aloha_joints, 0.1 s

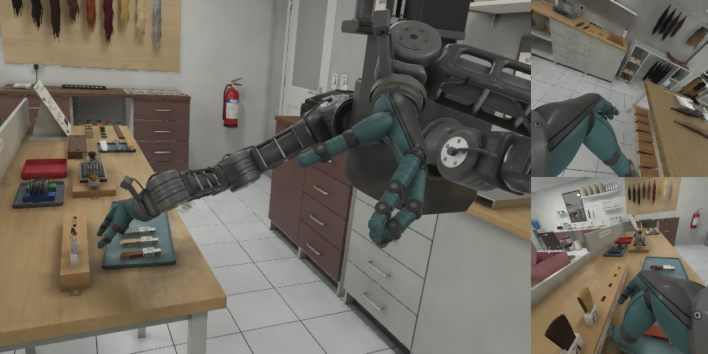R joints 54 15 -60 78 -1 -104 142, 686 -158 71, 63 0 -78, 1 -100 1, 29, tips 15 16 124, 15 77 126, 6 43 74, -10 40 66. L joints 17 100 12 131 -113 101 -16, 453 456 380, 81 1 -59, 25 -91 33, 96, tips 15 12 123, 21 -106 124, 4 -106 125, -13 -107 122. Torso joints 537. Base. Camera 692 826 512, -36 -89 -28, -93 36 8
[0.289, 1.741, 0.202, 2.287, -1.972, 1.765, -0.283, 1.00, 0.015, 0.012, 0.123, 0.021, -0.106, 0.124, 0.004, -0.106, 0.125, -0.013, -0.107, 0.122, 0.950, 0.266, -1.044, 1.361, -0.014, -1.808, 2.479, 0.30, 0.015, 0.016, 0.124, 0.015, 0.077, 0.126, 0.006, 0.043, 0.074, -0.010, 0.040, 0.066, 0.537, 0.000, 0.000, 0.000]

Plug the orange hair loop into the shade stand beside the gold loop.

[0.290, 1.741, 0.201, 2.287, -1.973, 1.766, -0.283, 1.00, 0.015, 0.012, 0.123, 0.021, -0.106, 0.124, 0.004, -0.106, 0.125, -0.013, -0.107, 0.122, 0.964, 0.256, -0.999, 1.370, 0.082, -1.931, 2.361, 0.30, 0.015, 0.017, 0.124, 0.015, 0.077, 0.126, 0.006, 0.043, 0.074, -0.010, 0.040, 0.066, 0.537, 0.000, 0.000, 0.000]
